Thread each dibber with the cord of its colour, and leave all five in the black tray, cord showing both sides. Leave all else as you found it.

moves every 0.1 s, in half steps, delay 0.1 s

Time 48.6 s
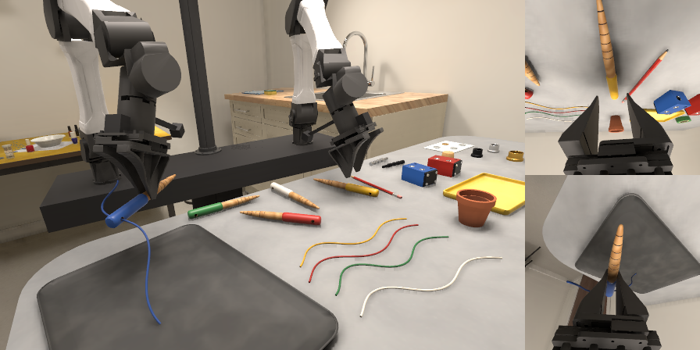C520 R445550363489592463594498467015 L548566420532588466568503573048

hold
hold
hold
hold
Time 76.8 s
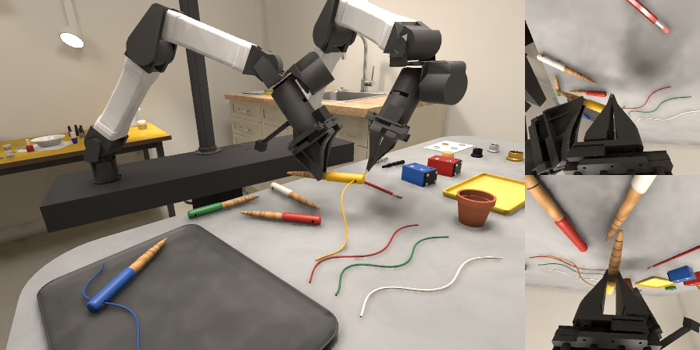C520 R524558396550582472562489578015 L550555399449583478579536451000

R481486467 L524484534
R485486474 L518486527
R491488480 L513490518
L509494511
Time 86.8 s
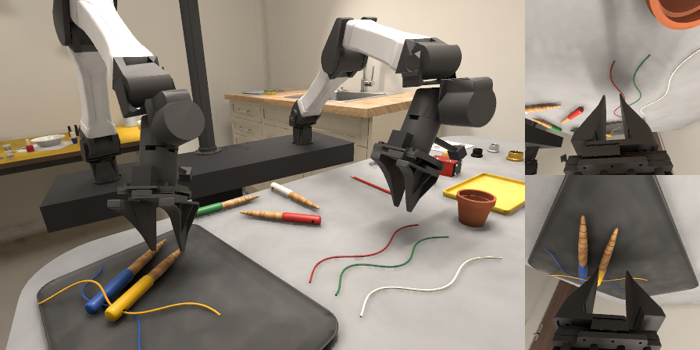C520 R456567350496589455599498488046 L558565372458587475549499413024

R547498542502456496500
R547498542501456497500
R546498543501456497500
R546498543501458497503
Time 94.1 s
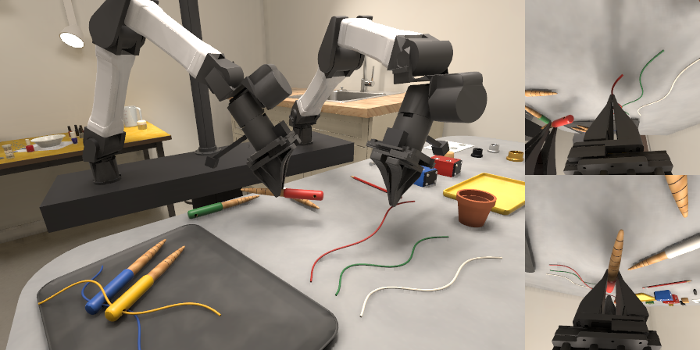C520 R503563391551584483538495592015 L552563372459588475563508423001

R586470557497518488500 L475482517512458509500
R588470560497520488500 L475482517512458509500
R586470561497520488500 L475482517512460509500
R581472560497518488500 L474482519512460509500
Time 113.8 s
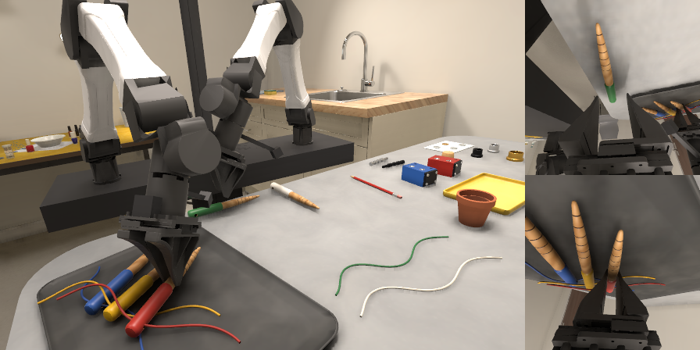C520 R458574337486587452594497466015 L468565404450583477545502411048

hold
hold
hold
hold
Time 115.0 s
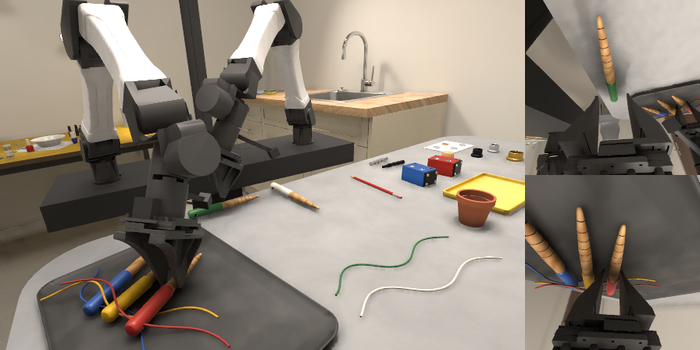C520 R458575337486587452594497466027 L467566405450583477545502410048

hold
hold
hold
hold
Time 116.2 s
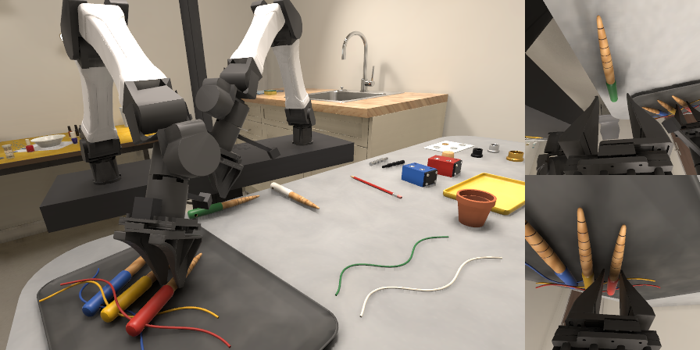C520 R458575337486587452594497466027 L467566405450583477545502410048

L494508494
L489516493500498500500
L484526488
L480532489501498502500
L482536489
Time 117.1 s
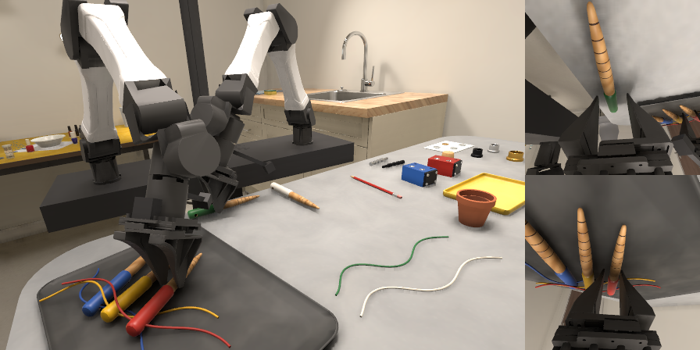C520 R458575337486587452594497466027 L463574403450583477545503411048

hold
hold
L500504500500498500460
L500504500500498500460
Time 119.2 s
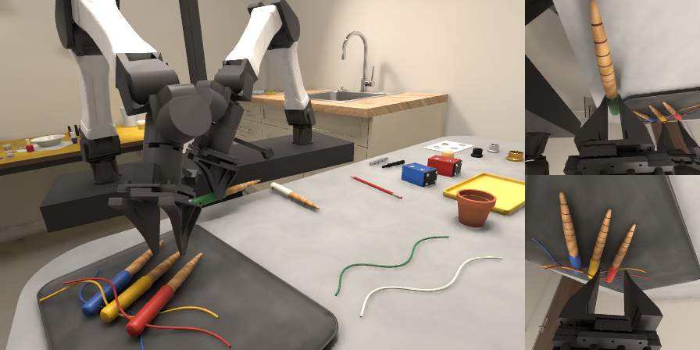C520 R458565344495587450599497485046 L467566401456586473560505420019

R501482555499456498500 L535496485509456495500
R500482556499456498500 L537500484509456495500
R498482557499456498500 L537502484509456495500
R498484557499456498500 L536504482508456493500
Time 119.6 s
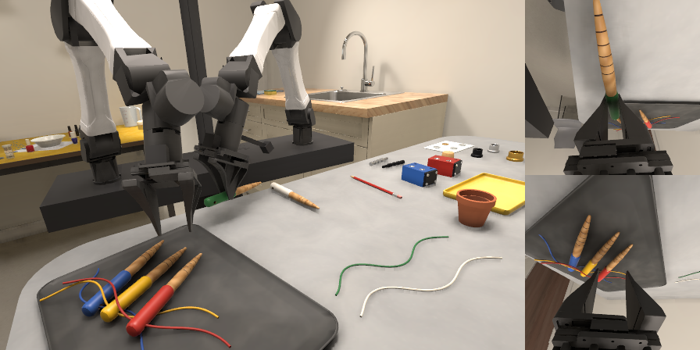C520 R457562354509586450599496513047 L473566397467588467579506439019

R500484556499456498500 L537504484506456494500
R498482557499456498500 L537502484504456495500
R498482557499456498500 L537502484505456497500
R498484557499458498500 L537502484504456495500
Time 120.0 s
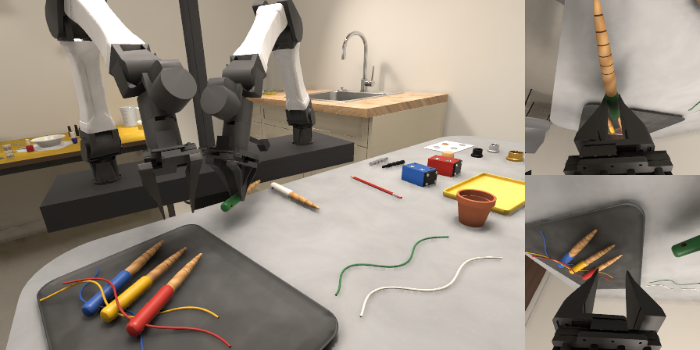C520 R457559365523586455592496539047 L480566394480590462593506463019

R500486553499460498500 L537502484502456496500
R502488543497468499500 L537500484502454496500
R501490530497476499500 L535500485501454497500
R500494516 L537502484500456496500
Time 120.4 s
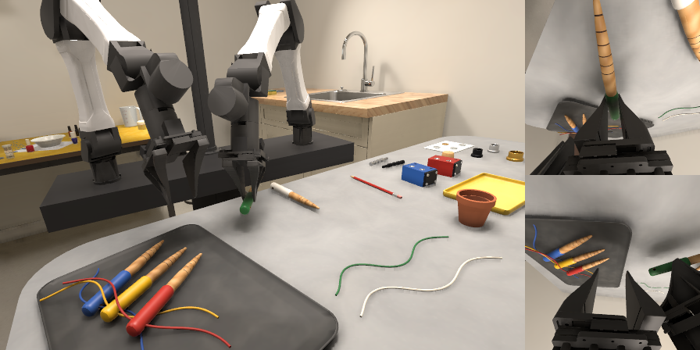C520 R457556374533586460581496559047 L486566391492591460599504491019

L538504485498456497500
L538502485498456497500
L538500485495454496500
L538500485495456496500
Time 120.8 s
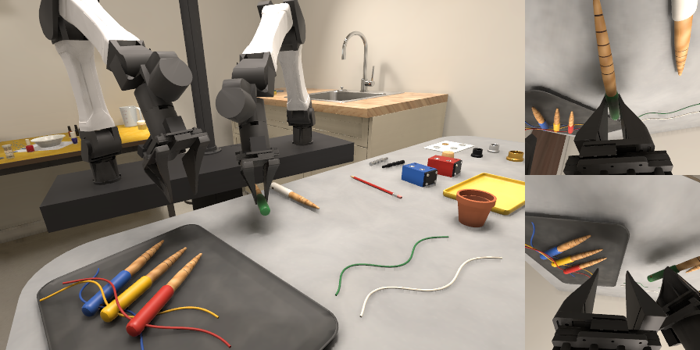C520 R456556375534585461579496561047 L493567388506591459598502519019

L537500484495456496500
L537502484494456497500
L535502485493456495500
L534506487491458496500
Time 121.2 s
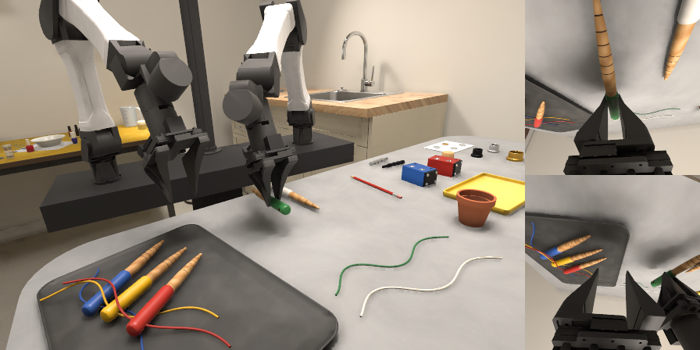C520 R457556375534585461579496561047 L499567385519589459589502545019

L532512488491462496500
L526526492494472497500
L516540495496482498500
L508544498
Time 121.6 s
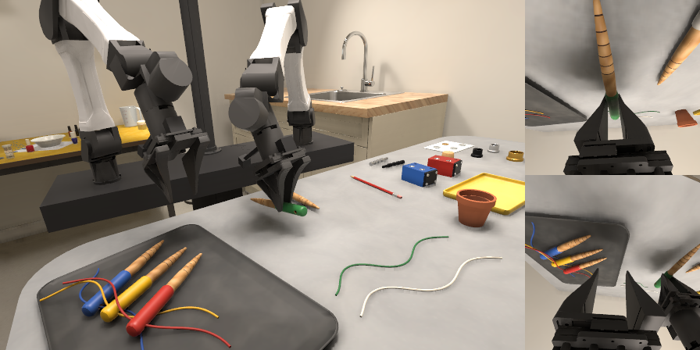C520 R456556375534585461579496561047 L504570384530587460578502562019

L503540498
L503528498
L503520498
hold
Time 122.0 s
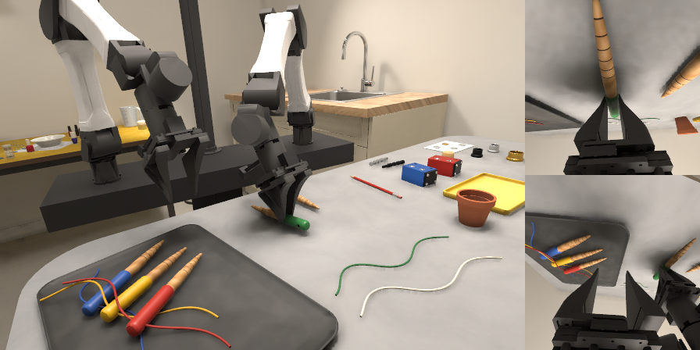C520 R456556375534585461579496561047 L504576383530586460577503564019

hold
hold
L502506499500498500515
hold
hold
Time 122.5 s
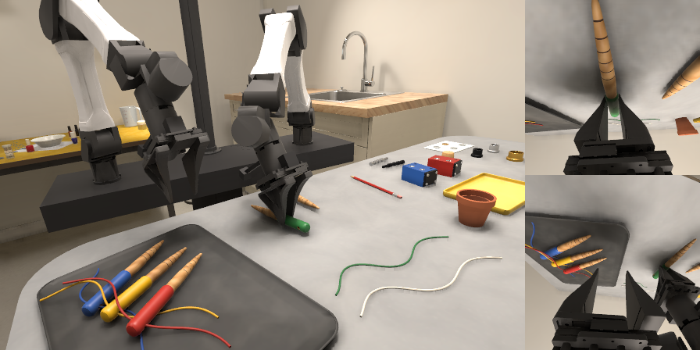C520 R456556375534585461579496561047 L505576383530586460577503564021

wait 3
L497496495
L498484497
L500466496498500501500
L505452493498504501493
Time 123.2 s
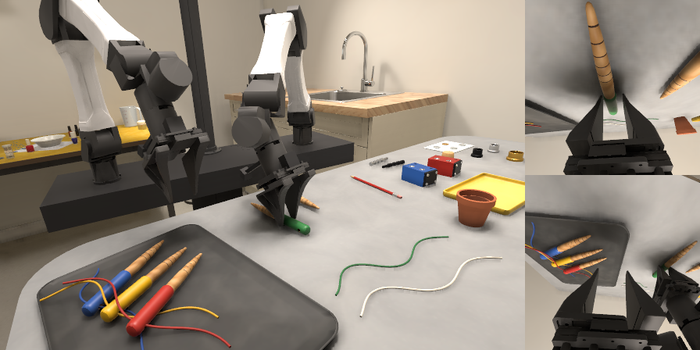C520 R456556375534585461579496561047 L505576384531586461577502564034

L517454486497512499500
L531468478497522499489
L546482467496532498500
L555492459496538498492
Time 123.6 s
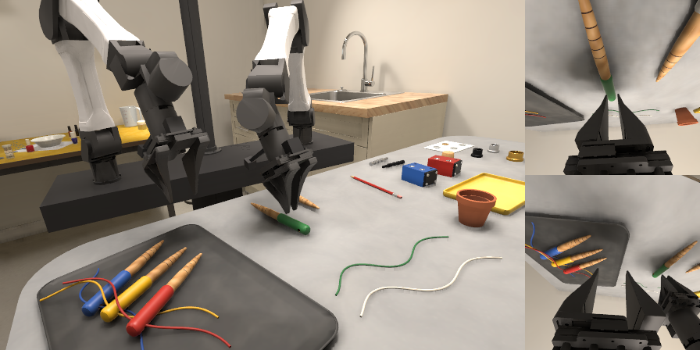C520 R456556375534585461579496561047 L508569381529586458581502559016

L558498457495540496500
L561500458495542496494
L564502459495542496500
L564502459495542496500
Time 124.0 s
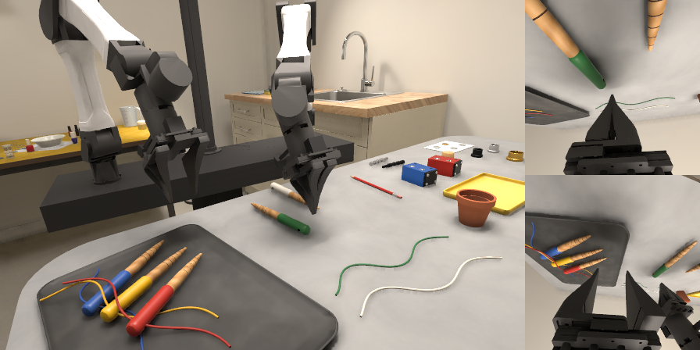C520 R456556375534585461579496561047 L519567374520584449593501538000

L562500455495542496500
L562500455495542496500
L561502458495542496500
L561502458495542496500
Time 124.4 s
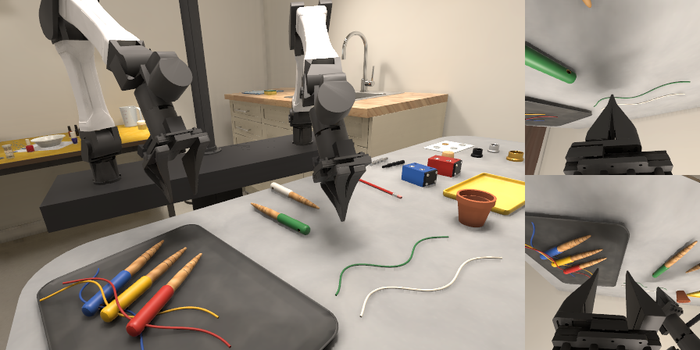C520 R456556375534585461579496561047 L530568366508582444599499512000

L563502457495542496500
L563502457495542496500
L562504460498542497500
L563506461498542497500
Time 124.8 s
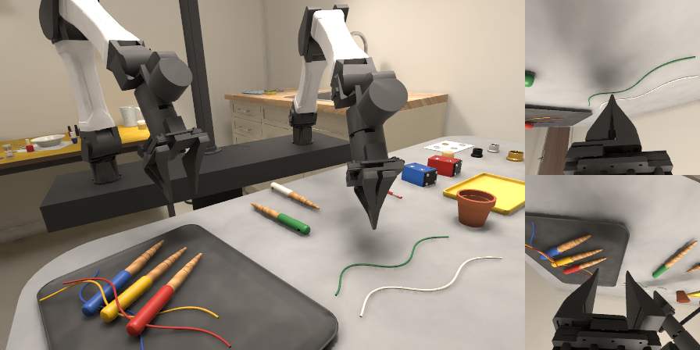C520 R456556375534585461579496561047 L542568358494580441599496485000

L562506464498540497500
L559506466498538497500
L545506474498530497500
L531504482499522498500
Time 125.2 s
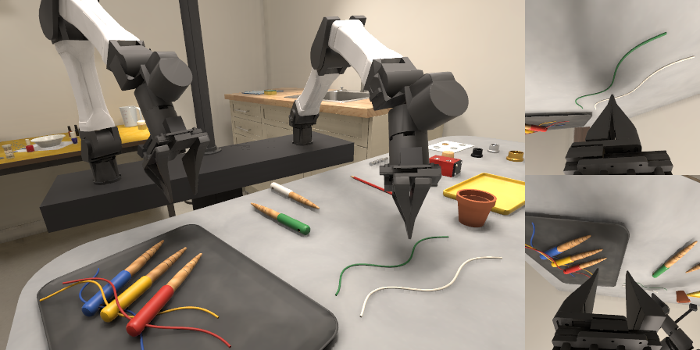C520 R456556375534585461579496561047 L554568351482580442592493461000

L517504493
L505502497500506500500
hold
hold
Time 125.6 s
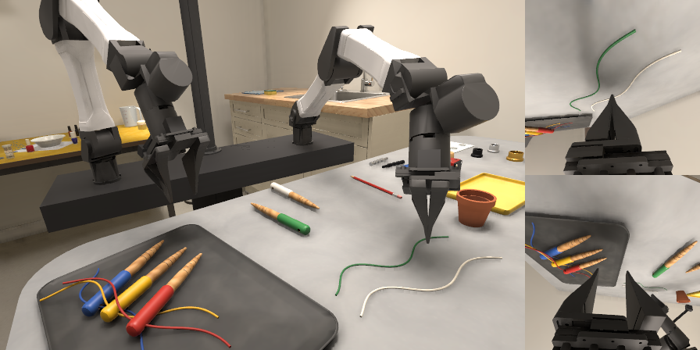C520 R456556375534585461579496561047 L558568348477579443588491453000

L498504501
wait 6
L497510502
L498520504501504502500
L498530504
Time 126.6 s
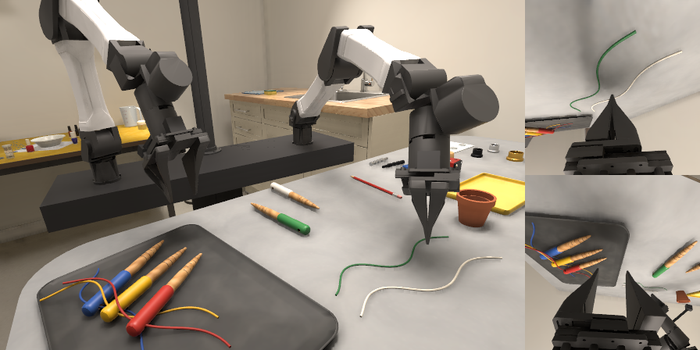C520 R456556375534585461579496561047 L558569348477579444588492453000

L497534502501504502500
L500534500
L498530501
L497520502
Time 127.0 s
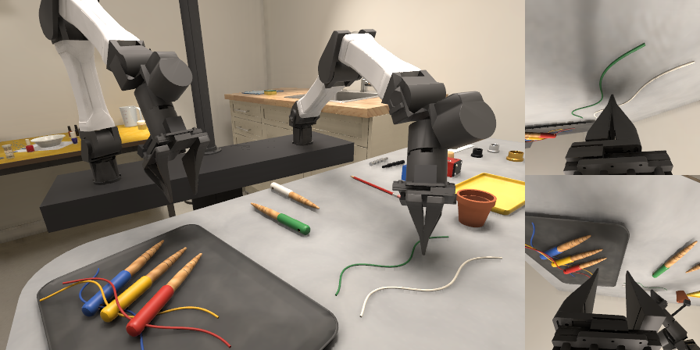C520 R456556375534585461579496561047 L558575349476580445587493452000

L492514507
L484514516
L475514528
L463514540
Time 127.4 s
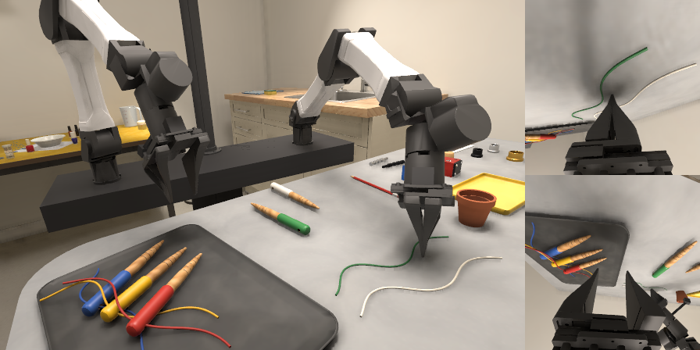C520 R456556375534585461579496561047 L557575349477578442587490452000

L453514550
L448514558
L449514559514500508500
L452510557
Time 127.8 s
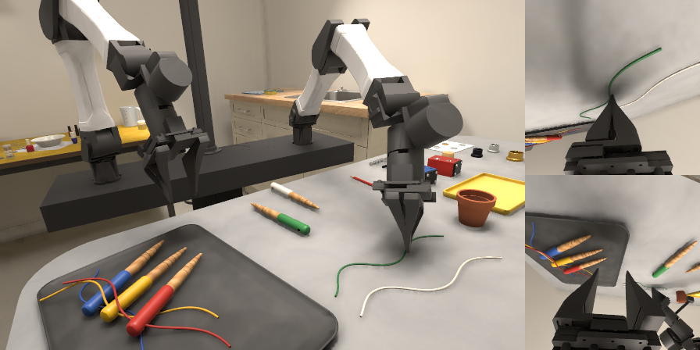C520 R456556375534585461579496561047 L551575353478577440587487452000

L458504552
L468486541
L479466528
L488458516
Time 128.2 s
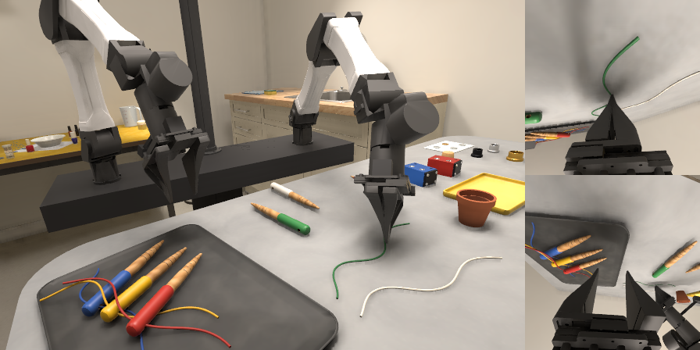C520 R456556375534585461579496561047 L546574360477579444587491451000

L493462508
L496474505
hold
L496494500
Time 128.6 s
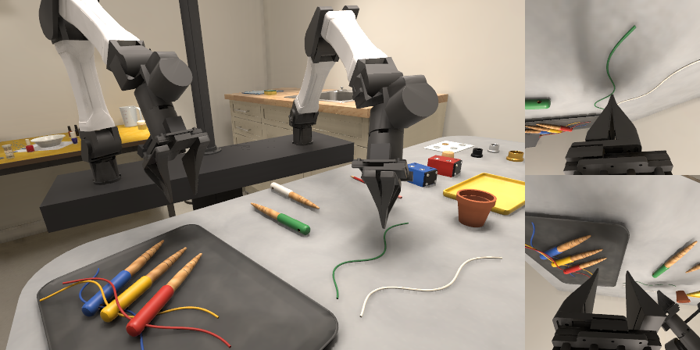C520 R456556375534585461579496561047 L545568362476580445587492451000

hold
hold
R512502505 L499494503501504502510
R527506510 L502494508504510500509
R552512518 L506494515508520498500
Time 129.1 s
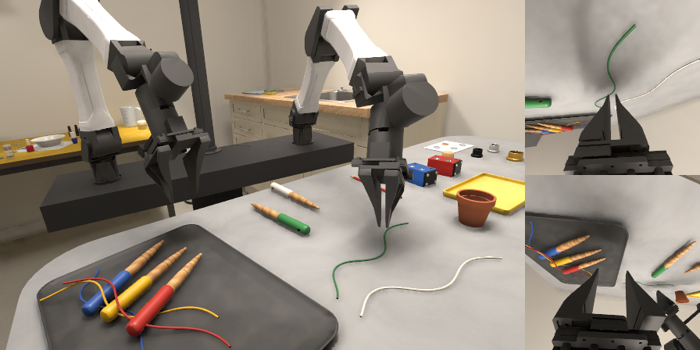C520 R457556376535586462578496562047 L546568362475580446586493450009

R574518524 L513496523510528497508
R592522532 L517498529511534496500
R599522535 L518498531513538495507
R601524539 L521498532513538495500
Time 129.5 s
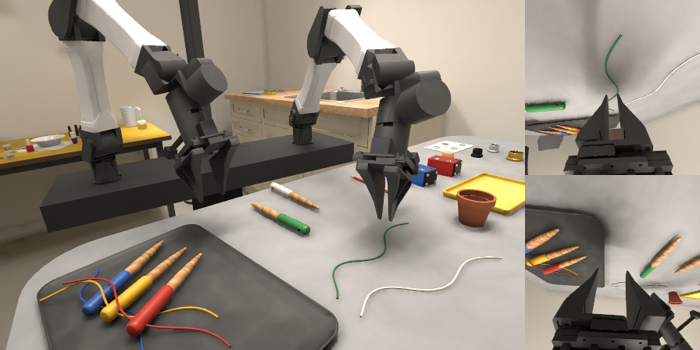C520 R471560381535586462578496562047 L548567366469584455576494435022

R601526539500500500500 L523496533513538495500
R598526538 L523496533513536495500
R589522534 L519496528511534496500
R568518526 L515498522510526497500
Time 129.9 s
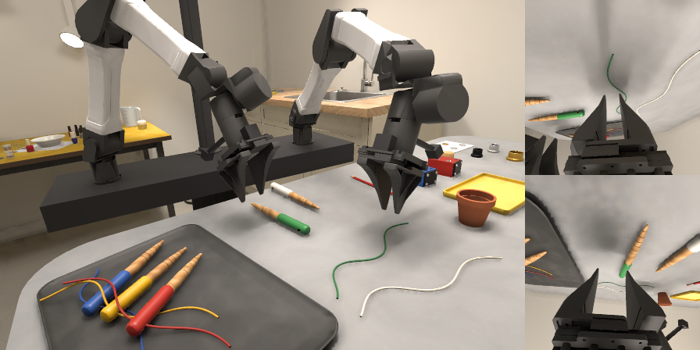C520 R490564388535585462578496563047 L553566372464589471559497419023

R545514518 L511500515506518499500
R522508510 L507500508504510500500
R509504504
L501502502
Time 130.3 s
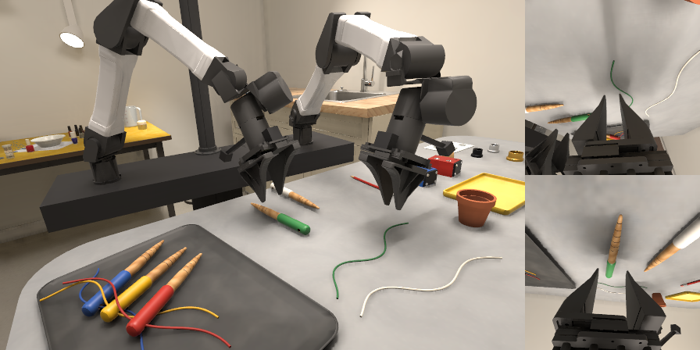C520 R498566391535586462578496563047 L554565374462590478550500413023

hold
hold
R500510496 L497512499
R500520493500504500500 L492524498
R506532490500506500500 L490536494502500499500
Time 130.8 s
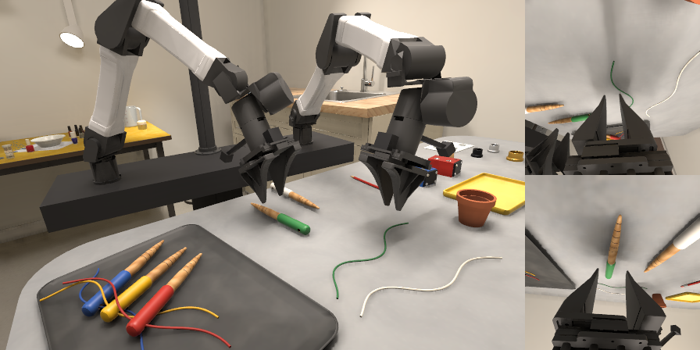C520 R498567391535586462578496563047 L554566374462590478549500413023

R508540486498508501500 L488542491502498499500
R506542490 L491544492
R503536494 L495540496
R502526496 L499532498
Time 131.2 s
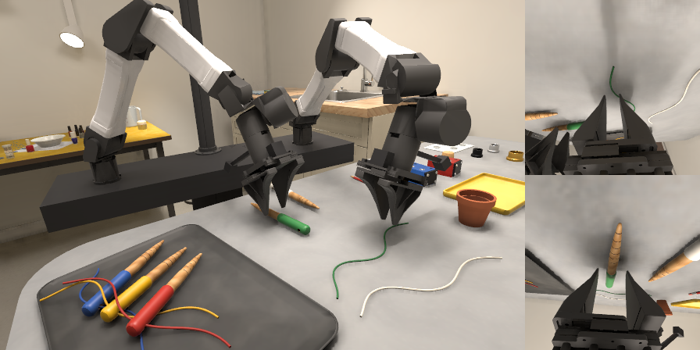C520 R499574389533586461580497560047 L552573372462590479550500413023

R501520497 L500524500
R501512497
hold
R501504497 L501508502
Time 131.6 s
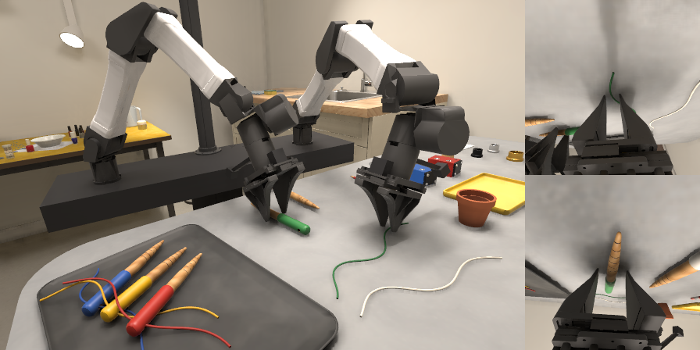C520 R499577389533586461580497560047 L552576372462590479550500413023

hold
hold
R501502497500502500460 L500510500502498499486
R501502497500502500460
R499502498500502500460
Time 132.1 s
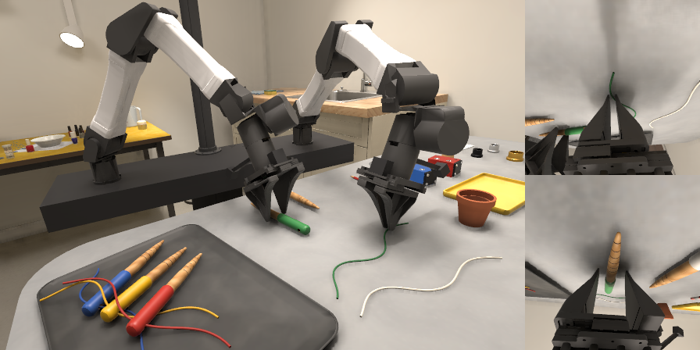C520 R499577389533586461580496560033 L552576372462590478550500413008

R499502498500502500479 L501510502
hold
hold
L501510502502500499497
hold
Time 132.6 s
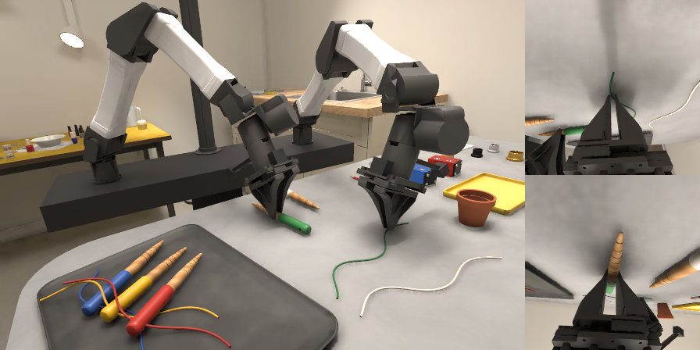C520 R499577389533586461580496560015 L552576372462590478550500413008

hold
hold
L501510502502500499497
hold
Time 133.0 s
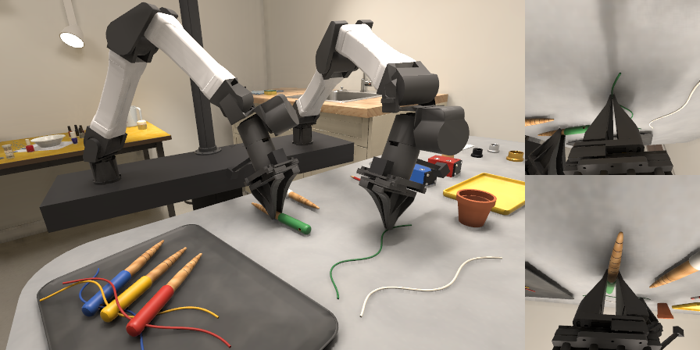C520 R499577389533586461580496560015 L552576372462590478550500413000

hold
hold
hold
R499496498 L501502502
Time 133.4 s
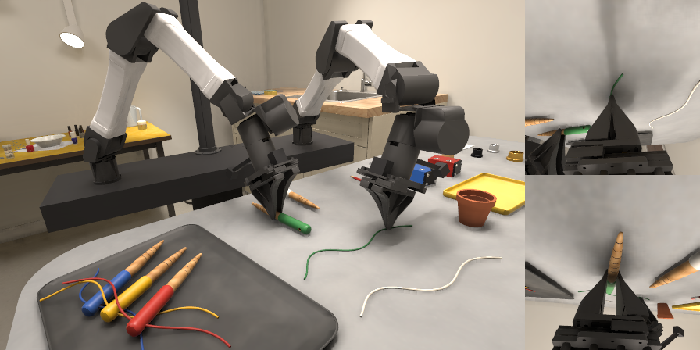C520 R499577389533586461580496560015 L552576372462590478550500413000

R499486498 L501494502
R497470499 L500478500
R500456500 L500462500
R502448499 L500452500
